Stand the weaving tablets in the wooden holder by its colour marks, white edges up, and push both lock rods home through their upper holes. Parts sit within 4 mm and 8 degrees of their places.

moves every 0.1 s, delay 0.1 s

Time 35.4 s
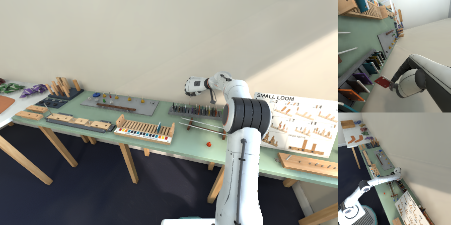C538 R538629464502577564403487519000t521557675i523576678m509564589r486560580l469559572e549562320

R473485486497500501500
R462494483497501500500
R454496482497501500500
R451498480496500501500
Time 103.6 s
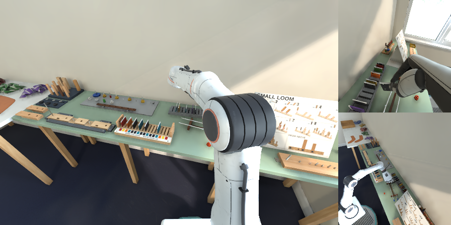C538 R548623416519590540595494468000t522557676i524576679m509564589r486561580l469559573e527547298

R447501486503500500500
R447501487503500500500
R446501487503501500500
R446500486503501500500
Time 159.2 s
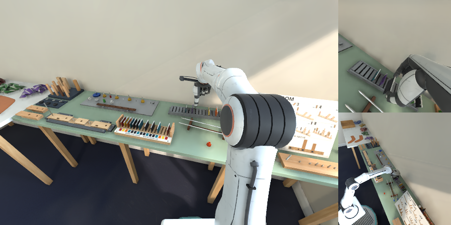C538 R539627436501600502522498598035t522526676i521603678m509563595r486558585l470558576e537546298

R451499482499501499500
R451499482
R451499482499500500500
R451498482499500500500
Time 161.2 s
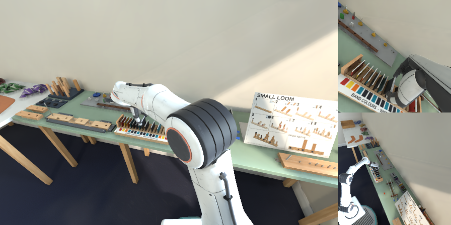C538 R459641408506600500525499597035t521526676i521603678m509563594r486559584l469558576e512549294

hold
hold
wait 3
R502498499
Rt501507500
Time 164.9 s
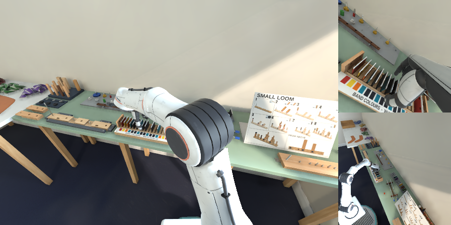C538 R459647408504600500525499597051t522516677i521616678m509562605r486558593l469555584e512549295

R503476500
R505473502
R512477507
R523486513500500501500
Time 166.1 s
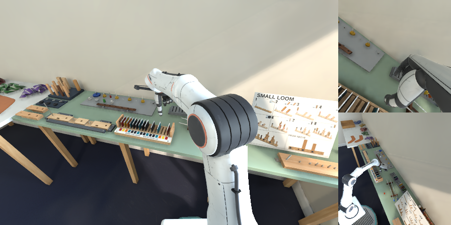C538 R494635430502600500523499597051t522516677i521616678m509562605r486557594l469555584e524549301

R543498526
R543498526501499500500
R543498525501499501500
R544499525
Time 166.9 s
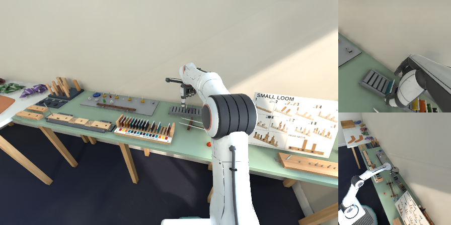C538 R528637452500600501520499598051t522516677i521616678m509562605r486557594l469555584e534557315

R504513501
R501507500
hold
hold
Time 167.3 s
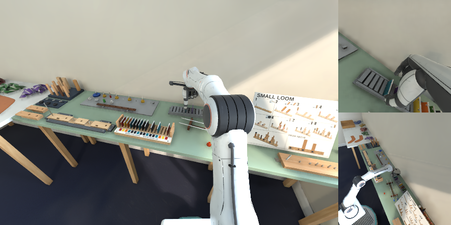C538 R530642453500600502520498598051t522516677i521616678m509562605r486557594l469555584e534558316

hold
hold
hold
hold
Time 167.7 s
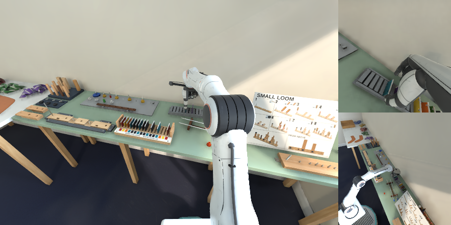C538 R530642453500600502520498598051t522516677i521616678m509562605r486557594l469555584e534558316

R500499498
hold
hold
hold
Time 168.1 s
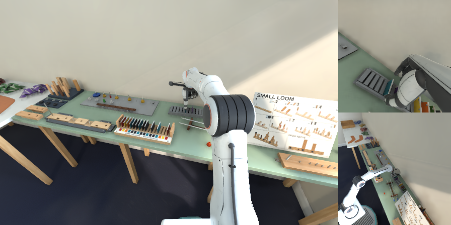C538 R530642453500600502520498598051t522516677i521616678m509562605r486557594l469555584e534557316

hold
R503502499t500505500i501495500
R506506499
R505509498i500495500
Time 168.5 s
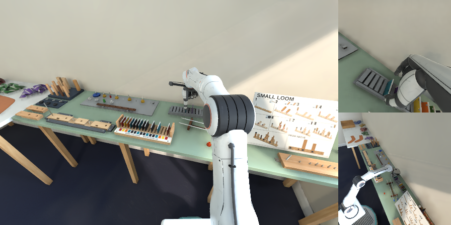C538 R531643453500600502520498598048t522519677i521614678m509562605r486557594l469555584e535558316

R502509499t500504500i500495500
R500508499t500504500i500495500
R500507499t499504500i500495500
R500504499t500505500i500495500
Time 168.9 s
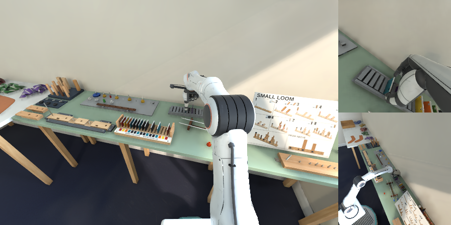C538 R531647453500600502520498598040t522524677i521608678m509562605r486557594l469555584e535558317

R501499499t500505500i500495500
R501488499t500505500i500495500
R500476499t500503499i500497499r500500499l501500500
R500465499t500505499i500495499m500500496r500500496l501501497
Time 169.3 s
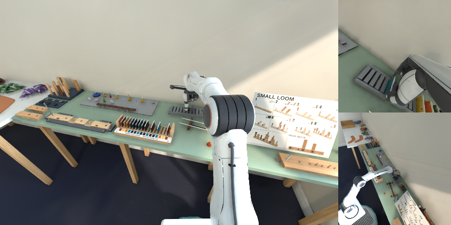C538 R531643453500600502520498598035t521527677i521605678m509562605r486557594l469555584e535557316

R499461498m500500495l501501496
R494465494t500506499i500494499r500500496
R487474489m500500495r500500496l500501497
R476485481499501499500m500500496r500500496l500501497
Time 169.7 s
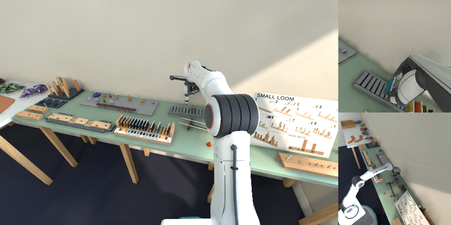C538 R529630451500600502520498598035t521527677i521604678m509562600r486557590l470556580e534555312

R466493474
R461497469500501498500m500501497r500501497l500500497
R460498468
R458499468499501499500
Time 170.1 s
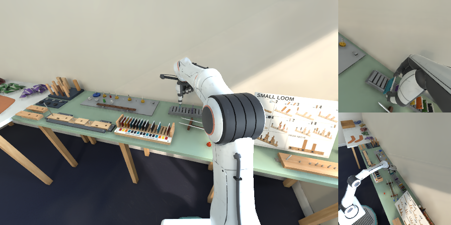C538 R515627440502600503522497598035t521527677i521604678m509562595r486557585l469557577e529549302

R459499468498501499500r500502499
R459499467
R459499468499501499500
R458499468
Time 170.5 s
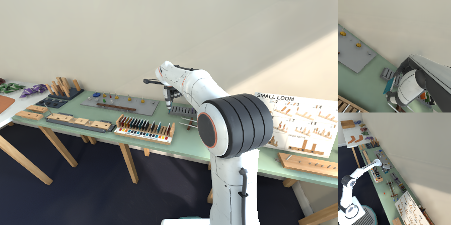C538 R497626426503600502523497597035t521527677i521604678m509563594r486559584l469557576e525545294

R458499468498501499500
R459498467498501499500
R461499469
R467504474499500499500
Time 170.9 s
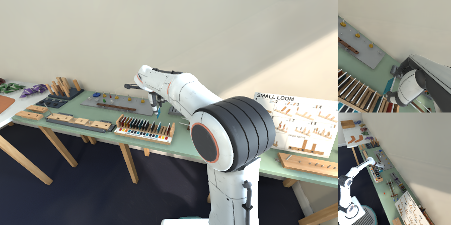C538 R478626413505600501525497597035t521527677i521604678m509563594r486559584l469557576e521544289

R476511481
R487520489
R495528495
R500528498
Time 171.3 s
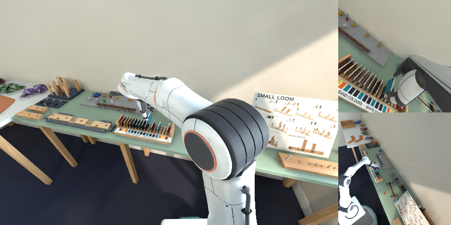C538 R469633406507600501525498597035t521527677i521604678m509563594r486559584l469557576e519545289

R501522499
R501511499
hold
R501499499
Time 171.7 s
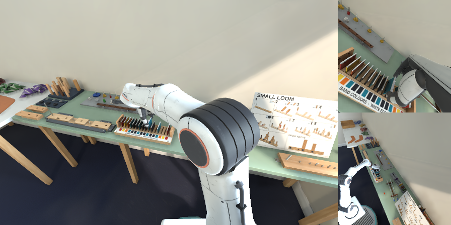C538 R469641406506600500525498597035t521527677i521604678m509563594r486559584l469557576e518545290

hold
hold
hold
hold
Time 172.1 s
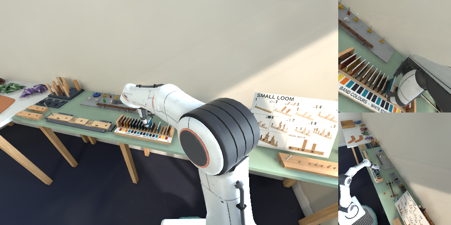C538 R469641406506600500525498597035t521527677i521604678m509563594r486559584l469557576e518545290

hold
hold
hold
hold
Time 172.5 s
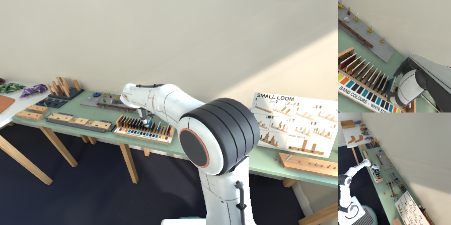C538 R469641406506600500525498597035t521527677i521604678m509563594r486559584l469557576e518545290

hold
hold
hold
R501502500
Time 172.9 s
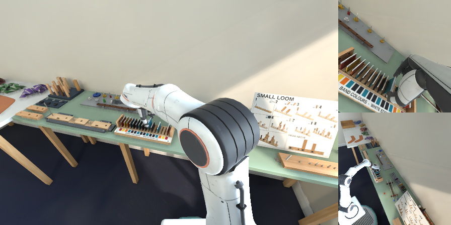C538 R469641406506600500525498597035t521527677i521604678m509563594r486559584l469557576e518545290

R501505500500500501500
R501509499
R501510499
R500510499
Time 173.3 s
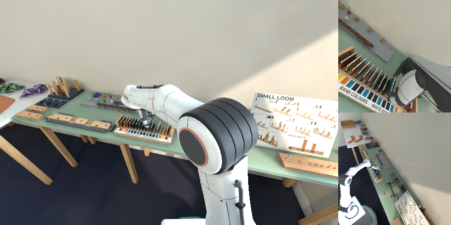C538 R469644406505600500525499597035t521527677i521604678m509563594r486559584l469557576e517546291

R501509499
R501505499
hold
hold
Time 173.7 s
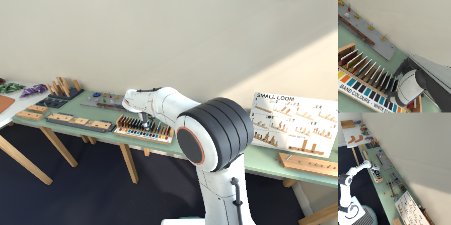C538 R469648406505600500525499597035t521527677i521604678m509563594r486559584l469557576e517546292

hold
hold
Rt499505500i501495500
Rt500502500i501498500
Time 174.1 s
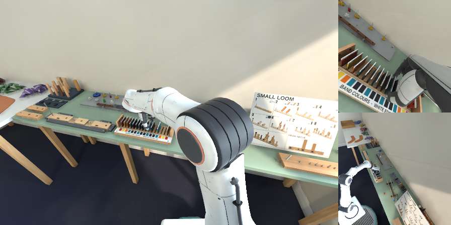C538 R469648406505600500525499597035t521527677i521604678m509563594r486559584l469557576e517546292

Rt500499500i500501500
hold
Rt500498500i499502500
Rt501498500i500502500
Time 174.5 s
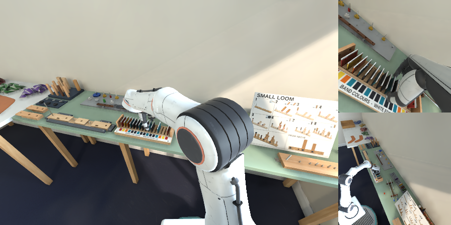C538 R469648406505600500525499597037t521525677i521606678m509563594r486559584l469557576e517546292

Rt500496500i500505500m500500501
Rt500492500i500509500m500499505r500499503l501498503
Rt500493500i500508500m500499508l501499506
Rm500500508
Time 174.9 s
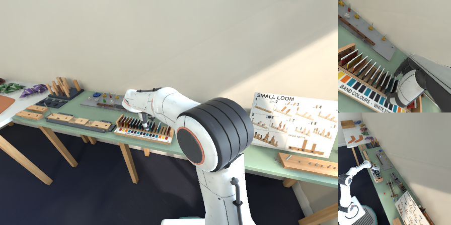C538 R469648406505600500525499597046t521520677i521613678m509562597r486559586l470556578e517546292

Rm500500505r500500503l500500505
Rm500500503
Rm500500502r499500503
R501498499r499500503l501500501
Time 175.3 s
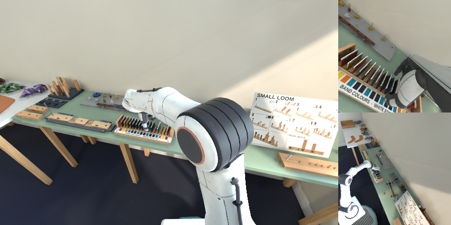C538 R469648406505600500525499597051t521517677i521616678m509562604r486559589l469556583e517546292

Rl501500501
R501497500r500500502
R501496500r500499502
R501489499
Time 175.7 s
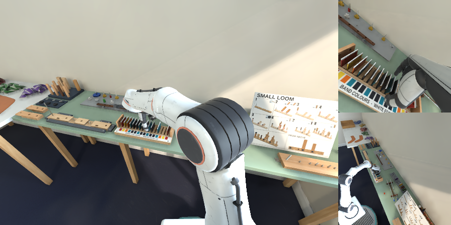C538 R469647406505600500525499597051t521517677i521616678m509562605r486558592l470556584e517546292

R501479499
R504472499
R509471501
R522479504500499499500
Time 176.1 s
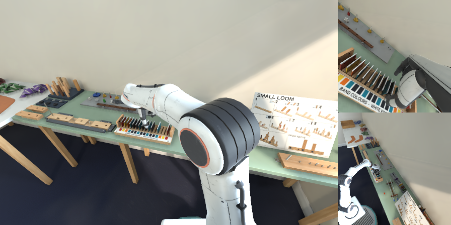C538 R470638406505600500525498597051t521517677i521616678m509562605r486557593l470556585e519545289

R535490508499499498500
R546497510499500498500
R552499511500500498500
R554499511500500498500
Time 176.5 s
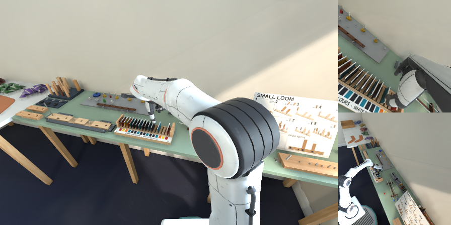C538 R486634410508600499524499597051t521517677i521616678m509562605r486557593l470556585e525543287

R554499511500500498500
R554498512500500497500
R554499512500499497500
R553500512500499497500
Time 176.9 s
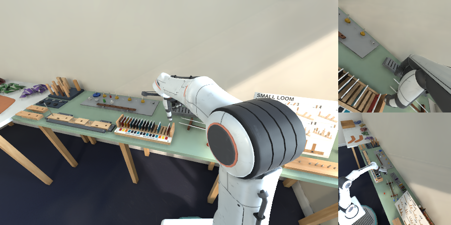C538 R509634416511599499523499597051t521517677i521616678m509562605r486557593l470556585e530542287

R553499511500500497500
R553499511
R554499512500500497500
R554499512500500497500
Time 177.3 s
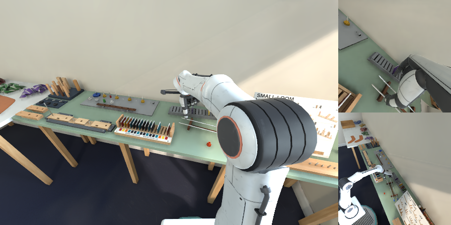C538 R533634421514599498522499598051t521517677i521616678m509562605r486557593l470556585e534543290

R553499512500500497500
R553499511501500497500
R553499511501500497500
R554498511500500497500
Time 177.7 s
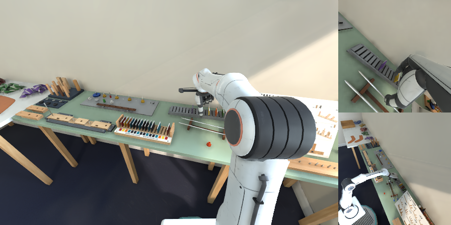C538 R556634426517598497522499598051t521517677i521616678m509562605r486557593l470556585e539545294

R553499512500499497500
R553499512501499497500
R553499512501500497500
R553498512500500497500
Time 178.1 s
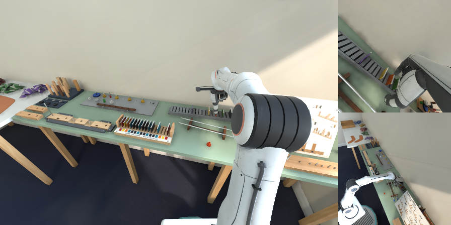C538 R580634432521598497520499598051t521517677i521616678m509562605r486557593l470556585e546549301

R552499512500500497500
R547503510
R539508508501500498500
R525514505
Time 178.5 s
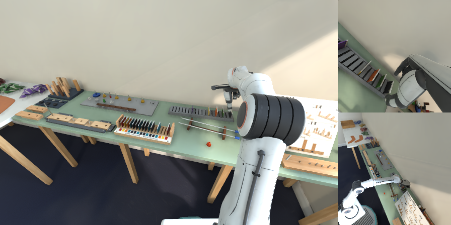C538 R602635436523597496520499598051t521517677i521616678m509562605r486557593l470556585e553554309

R512519503501500498500
R502514501
hold
R499498499
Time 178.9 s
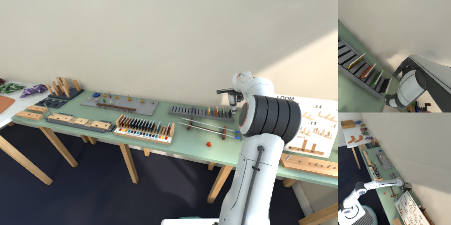C538 R607642438525597496520498598051t521517677i521616678m509562605r486557593l470556585e555556311

hold
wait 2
R499499499
R498499499
hold
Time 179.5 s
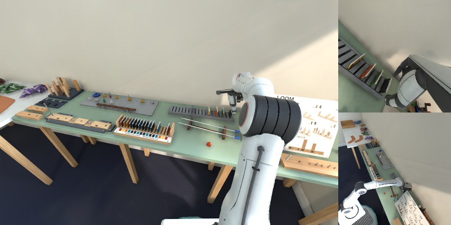C538 R607642438525597497520498598051t521517677i521616678m509562605r486557593l470556585e555556311

hold
hold
R501503499t500505500i500495500
R502506499
R501509499t500505500i500495500
